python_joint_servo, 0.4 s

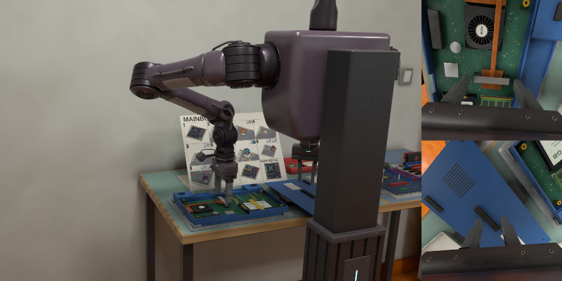R joints 88 43 -119 130 -66 -20 29, 293 -153 88, 0 0 -100, 59 81 0, 34. L joints 78 41 -112 116 -66 -22 72, 337 147 46, 0 0 -100, 100 0 0, 80. Torso joints 803. Base. Camera -911 690 570, 90 -36 -24, -36 -93 2
right.servo_j([1.541, 0.755, -2.085, 2.264, -1.156, -0.354, 0.502])
right.gripper.move(0.034)
left.servo_j([1.357, 0.723, -1.960, 2.028, -1.151, -0.378, 1.260])
left.gripper.move(0.080)
torso.move(0.803)
base.move(0.000, 0.000, 0.000)

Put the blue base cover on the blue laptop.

right.servo_j([1.608, 0.803, -2.158, 2.269, -1.106, -0.337, -0.132])
left.servo_j([1.458, 0.963, -1.969, 2.127, -1.176, -0.312, 1.118])
torso.move(0.802)
